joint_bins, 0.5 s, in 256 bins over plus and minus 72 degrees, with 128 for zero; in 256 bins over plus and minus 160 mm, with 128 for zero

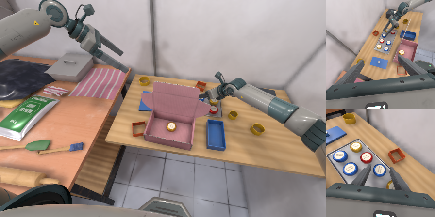R joints 61 32 -77 78 -118 41 7, 796 -124 60, 50 42 -76, 64 -77 0, 70. L joints 82 64 -71 104 -75 65 -24, 648 288 349, 32 -56 -76, -87 -49 0, 128. Torso joints 846. Base. Head 10 51. Camera 131 14 705, 62 11 -78, 17 -98 0

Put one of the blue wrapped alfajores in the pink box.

126 125 128 122 130 125 124 106 128 128 128 128 128 128 128 255 128 128 128 128 128 128
